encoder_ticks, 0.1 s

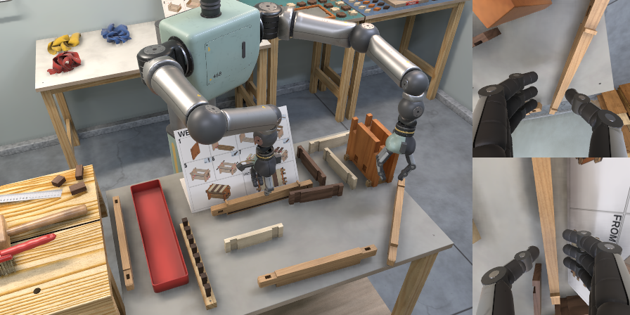R joints 92 18 -116 120 -65 -9 32, 364 -57 931, -3 1 -100, -92 39 3, 34, tips 0 -27 145, 23 25 146, 0 25 146, -23 25 146. L joints 85 36 -90 64 -73 8 -25, 673 234 1008, 11 -27 -96, 81 58 -7, 39, tips 0 30 145, 23 -28 147, 0 -28 147, -23 -27 147. Torso joints 845. Base. Camera 1126 -832 1995, -58 49 -65, 67 74 -3
3096,2255,725,3409,1304,1940,2409,34,0,-27,145,23,25,146,0,25,146,-23,25,146,3013,2453,1027,2779,1221,2137,1763,39,0,30,145,23,-28,147,0,-28,147,-23,-27,147,845,0,0,2048

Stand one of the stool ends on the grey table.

3094,2254,725,3407,1305,1939,2409,34,0,-27,144,23,25,146,0,25,146,-23,25,146,3123,2491,919,2910,1169,2157,1985,40,0,30,145,23,-28,147,0,-28,146,-23,-28,146,846,0,0,2048
